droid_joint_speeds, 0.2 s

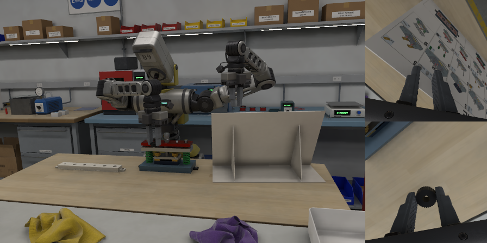R joints 107 -8 -95 59 -72 92 -93, 462 96 164, 1 0 -100, 35 94 1, 29. L joints 163 70 -132 100 -64 115 -112, 333 395 296, 0 0 -100, -66 75 0, 19. Torso joints 394. Base. Camera 1564 522 467, -95 -27 -19, -26 96 -4

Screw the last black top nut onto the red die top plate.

[0.15, 0.09, 0.14, 0.81, 0.12, -0.05, -1.06, 1.00, 0.00, 0.00, 0.00, 0.00, 0.00, 0.00, 0.00, 0.82, -0.001, 0.000, 0.000, 0.00]
